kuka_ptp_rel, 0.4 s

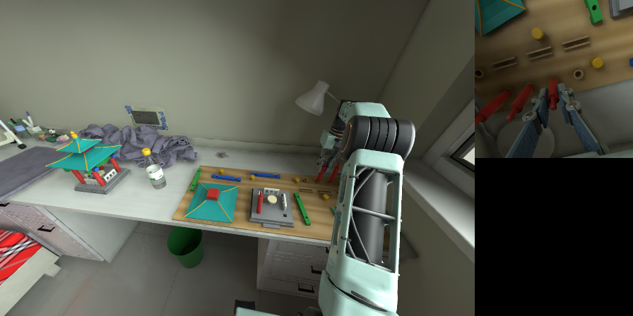R joints 13 47 -5 57 4 77 -18, 639 -168 104, -1 1 -100, -1 100 1, 18. Torso joints 218. Base. Camera 6 148 589, 79 12 -59, 15 -99 0

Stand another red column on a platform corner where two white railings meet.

PTP_REL {A1 0.00, A2 -0.46, A3 -0.01, A4 -1.44, A5 -0.05, A6 1.89, A7 0.10}
GRIP(0.0)
